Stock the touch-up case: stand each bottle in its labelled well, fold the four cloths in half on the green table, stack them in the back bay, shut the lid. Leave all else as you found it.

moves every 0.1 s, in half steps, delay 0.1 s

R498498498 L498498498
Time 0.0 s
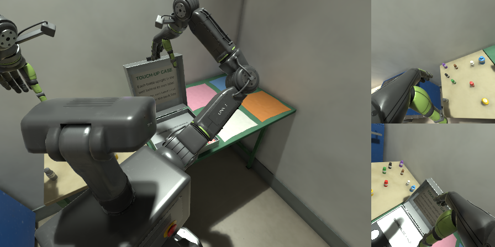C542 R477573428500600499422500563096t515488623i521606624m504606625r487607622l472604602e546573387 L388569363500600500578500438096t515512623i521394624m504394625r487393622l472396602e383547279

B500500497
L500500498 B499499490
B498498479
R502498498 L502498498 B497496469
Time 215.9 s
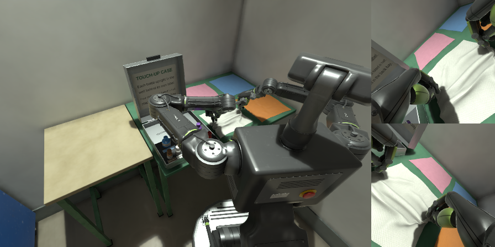C542 R581662464499600502435498576000t517563614i525545622m505540618r490543556l478542551e667618412 L538662437499600502536502407000t518440616i525454622m505458619r490457556l478458551e472609399

Rt499494505i498501500m500506504r500501498 Lt500492496i497505498m499501499
Rt498486508i500503500m500509505r500501498l500501498 Lt498511506i501490502m500488504r500503505l501501500
Rt497481510i501505501m500511506r499500500l500501500 Lt495540511i500462504m501467509r500506530l503508515
Ri501503500r500499502l501499502 Lt497563508i499446500m497447508r498478561l502500542
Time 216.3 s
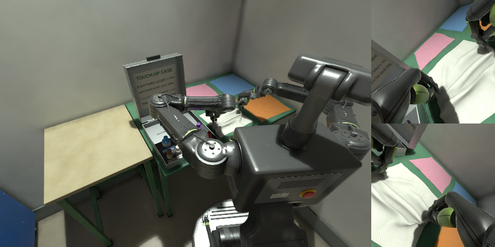C542 R581662464499600502435498576000t516562616i524549623m505543620r490544554l478543549e667618412 L538662437499600501536502407000t515439617i525451624m504457619r490457556l478458551e472609399

Ri501503500m500509504r500498504l501498504 Lt497568503i498453498m498445504r496440560l497466556
Rt496483507r500498505l501497504 Lt500542496m498467499r497431536l493434539
Rt496483506l501498503 Lt501520496i497493499m500484498l493438511
Ri501502501m499507503r500500503l501499502 Lt500507498i498499500m501493499
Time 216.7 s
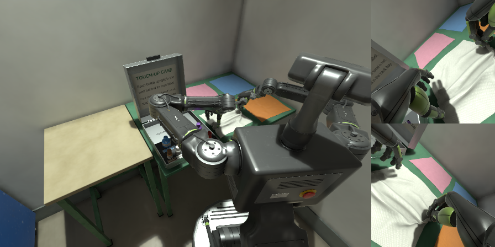C542 R581662464499600502435498576000t516561619i525550622m505546621r490542557l478541552e667618412 L538662437499600501536502407091t513505624i524398624m502400626r487412624l479432609e472609399

Rt496484505i502500501m499506502r500500502l501500502 Lt502503499r501495499l499490496
Rt495485505 Lt501501500i499499500
Ri501501501l500500501 Lt501500501i499500501m501500500l500499500
Ri501502501 Lr500499500l499498499
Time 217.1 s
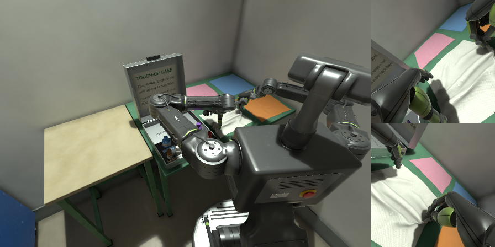C542 R581662464499600502435498576000t516557620i526550623m504547620r490542560l479540555e667618412 L538662437499600501536502407096t515512622i522396624m503393625r488394622l472398603e472609399

Rt495480506i502510503m500509504r500499502 Lt501500500i500499500
Rt493468508i503531506m499523507r500495515l502496508 Li500498499
Rt494451505i502543503m499544506r498513548l502499531
Rt493447498i498539500m497551502r495549559l498524550
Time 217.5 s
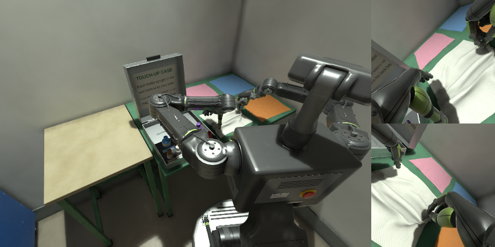C542 R581662464499600502435498576000t515546624i529561627m504552623r490539564l479539556e667618412 L538662437499600501536502407096t515512623i521395625m504393625r488393622l472396602e472609399

Rt502462496i497526496m499538498r497569543l491561541
Rt503475496i497515497m500520498l491561519
Rt504488498i496509497m501509499r502522501l495543497
Ri495504499m501503500r501508499l500514495
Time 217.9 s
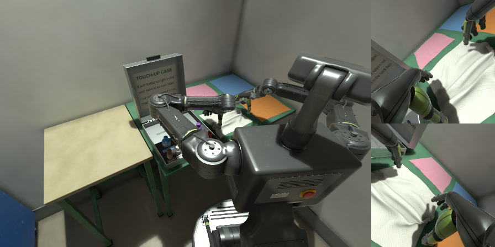C542 R581662464499600502435498576096t512493624i527602625m502604625r487599623l473587609e667618412 L538662437499600501536502407096t516512623i521394624m504393625r488393622l471396602e472609399

Rl501505498
Rt501499500r500503499l501503499
Rl500503498
Ri499500500l500502499
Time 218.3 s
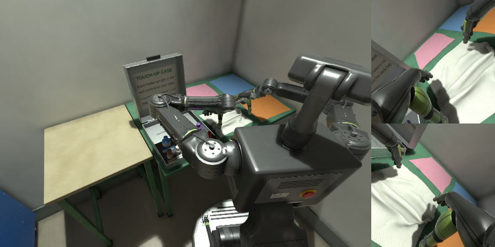C542 R581662464499600502435498576096t513487623i522606624m503607625r488607622l472603603e667618412 L538662437499600501536502407096t516512623i521394624m504393625r488393622l471396602e472609399

hold
Rt501501500i499497501m501499500r500497500l499500500 Lt499498501i500502501m500503500r500503500l501502501
R500500496t501506502i499495502m501498501 L502500498
R500502494t501505501i500496501m501495500r500496500l500497502 L502502496t500495501i500505501m500505500r500505500l500503502
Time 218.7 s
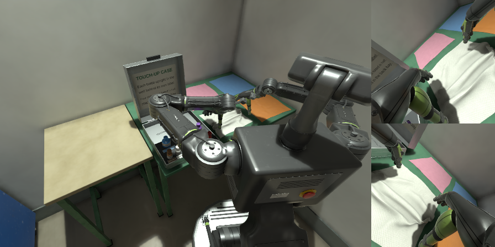C542 R581662464499600502435498576096t514487623i521606624m503607625r488606622l472604603e667618412 L538662437499600501536502407096t515512623i521395624m504394625r488393622l472396603e472609399

R502504494500502498500i500497500m500495500r500497500 L502504494500498500500t500492502i500505501m500500501l500502501
R502502494t500504501i500498500r500496500 L504502494498498498500t500494501i500505500m500505500r500504500l500501501
R501502492t500503500i500501499m500495500r500496500l500497501 L504502496t500496501i500502500m500502500r500504500l500503501
R501504492498502500500t500505500m500495500r500496500l500497502 L504502496t500493501i500503501m500503500r500506500l500503502
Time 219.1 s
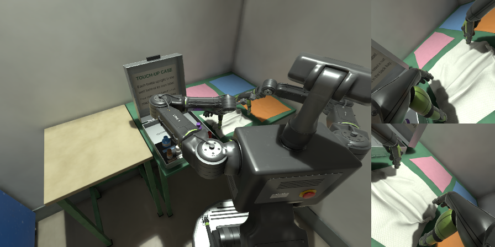C542 R581663463499600502435498576092t515493624i521597627m504602625r488601622l472601604e667619412 L538663436500600501536501407091t515505625i521401626m504397626r488399622l472400605e473610399

R502504494t500504500i500504498m500495500r500496500l500498501 L504504494500498500500t500497500i500503500m500505500l500502501
R500502494t500505500i500508498m500495500r500496500l500496502 L502502494m500501500r500504500l500504502
R499502492500500498500t500502500m499500500r500498500l500499501 L502502496m500504500r500503500l500499500
R501502492t500505501i500505499m500499500r500499500l500498501 L504502496498500500500t500498499i500504500m500505500r500505500l500501501
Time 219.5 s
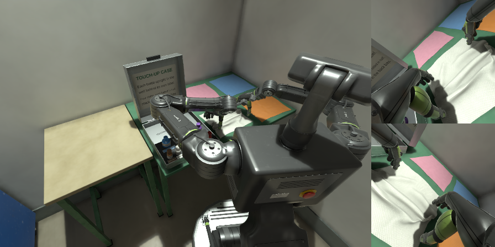C542 R582664462499600501436499577083t515498624i521596627m504596625r488596622l472598606e668619411 L539664435500600500537500407082t515501625i521405626m504403625r488405622l472403606e473610400

R502502494498502498500t500504500i500500499m500495500r500496500l500499501 L504502494i500505500m500505500l500501501
R502502494t500504500i500490500m500495500l501495502 L502502494500498498500t500497500m500505500r500505500l501508503
R500502494i500489500m500495500r500496500 L502504496500498498500t500495500i500504500m500505500r500504500l500504502
R500502494500502500500t500503500i500489500m500495500r500496500 L502504496t500495500i500504500m500505500r500504500l500503501
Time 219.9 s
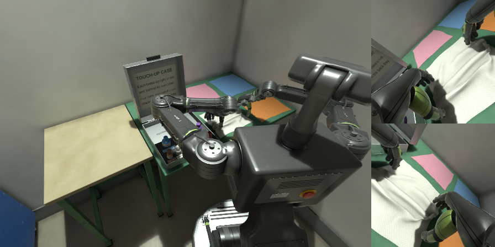C542 R582665461501600499437501578077t515503625i521598626m504592625r488592622l472594607e668619411 L540665434500600499538499407075t515498624i521409626m504407625r488410622l472406607e474611400

R500504494t500504500i500496500m500495500r500496500l500496501 L502506496i500504500m500505500l500503501
R500506496i500496500m500496500r500496500 L502506496t500499500i500501500m500501500
R500510496t500501500i501500500m500499500 L502508498t500494500i500503500m500502500
R500512498t500505500i500496500m500498500r500494500l500496500 L502510498t499500500i500499500m499500500
